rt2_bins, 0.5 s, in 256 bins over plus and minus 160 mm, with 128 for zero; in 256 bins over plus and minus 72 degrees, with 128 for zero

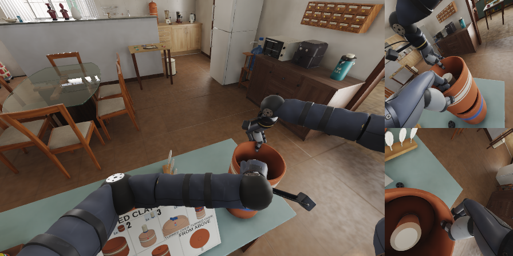R 504 -386 300, -40 -26 -88, 88 15 -45, 0, tips 27 44 121, 20 59 128, 4 45 120, -12 46 119, -27 48 109. L 353 -286 317, 8 -20 -98, -82 55 -18, 0, tips 15 -40 124, 23 -55 125, 6 -54 126, -10 -42 56, -22 -42 51. Base. Head -12 41. Camera 134 -20 801, 73 -16 -66, -21 -98 0

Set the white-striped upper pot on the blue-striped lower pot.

0 128 128 110 128 128 128 255 128 128 128 128 128 128 128 128 128 128 128 128 128 128 128 128 128 110 128 128 128 255 128 128 128 128 128 128 128 128 128 128 128 128 128 128 128 128 128 128 128 128
